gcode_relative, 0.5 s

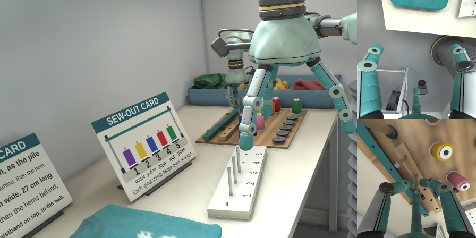R 375 -627 87, 0 0 -100, 4 100 0, 15, tips 0 -16 146, 14 8 146, -14 7 146. L 554 318 321, 0 0 -100, 0 -100 0, 142, tips 0 82 147, 71 -41 147, -71 -41 147. Camera 753 822 506, -9 -95 -29, -99 12 -11

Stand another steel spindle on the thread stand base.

T1 G91 G1 X0.1 Y0.2 Z-0.9 A0.0 B0.0 C0.0 S0.0
T1 M100 (thumb) 0.0 5.9 0.1
T1 M100 (index) -5.3 -3.8 0.3
T1 M100 (middle) 5.2 -2.7 0.4
